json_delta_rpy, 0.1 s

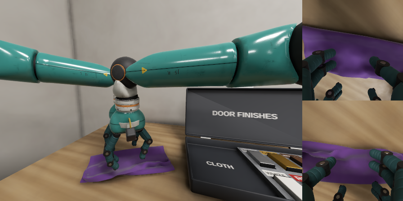R 454 111 64, 9 3 -100, -46 89 -1, 58, tips 0 -38 146, 12 37 147, -12 37 147. L 524 159 60, -10 -4 -99, 47 -88 -2, 58, tips 0 38 145, 12 -37 147, -12 -37 147. Base. Camera 200 13 265, 98 14 -14, 14 -99 0

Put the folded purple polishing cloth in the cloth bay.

{"right": {"position": {"x": -0.5, "y": 0.9, "z": -0.2}, "rotation": {"roll": 0.3, "pitch": 0.1, "yaw": -0.7}}, "left": {"position": {"x": 0.6, "y": -0.3, "z": 0.0}, "rotation": {"roll": 0.0, "pitch": 0.1, "yaw": -0.7}}}
